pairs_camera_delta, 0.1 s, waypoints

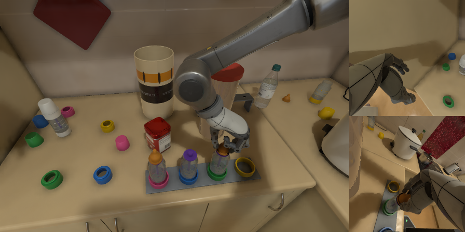R 146 85 489, -1 74 67, 98 14 -15, 26, tips 15 28 135, 26 70 136, 7 70 136, -11 44 70. L -459 -12 286, 0 74 68, 99 8 -9, 68, tips 12 -9 134, 26 -93 136, 7 -93 136, -11 -43 71. Base. Head -8 42. Camera 546, 0 -74 -67

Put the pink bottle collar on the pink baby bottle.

R: position x=+0 y=-11 z=-10 rotation rx=+0.1 ry=+0.3 rz=-0.3 grip=+7 thumb thumb_x=-1 thumb_y=-4 thumb_z=+0 index index_x=+0 index_y=+5 index_z=+0 middle middle_x=+0 middle_y=+5 middle_z=+0 ring ring_x=+0 ring_y=+0 ring_z=+0 | L: position x=+20 y=-23 z=-34 rotation rx=-0.3 ry=-0.2 rz=+0.2 grip=+2 thumb thumb_x=+0 thumb_y=+1 thumb_z=+0 index index_x=+0 index_y=-1 index_z=+0 middle middle_x=+0 middle_y=-1 middle_z=+0 ring ring_x=+0 ring_y=+0 ring_z=+0 | base forward=+1 left=+0 turn_left=+0.0 | head pan=+0.1 tilt=-0.1
